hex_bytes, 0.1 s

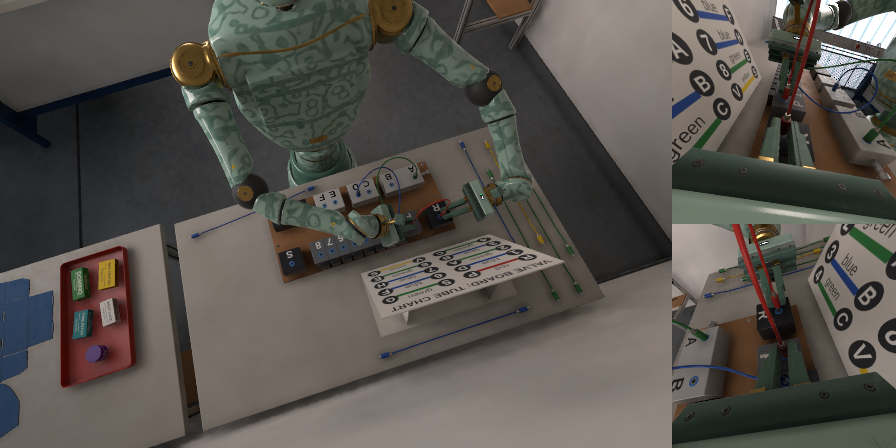R 158 906 311, 77 59 24, 29 1 -96, 12. L 266 911 344, -93 26 -28, -29 0 96, 12. Base. Camera 1801, -7 94 33, 100 7 0

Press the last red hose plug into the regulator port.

800800800800800800FFF800800800800800800FFF800800800
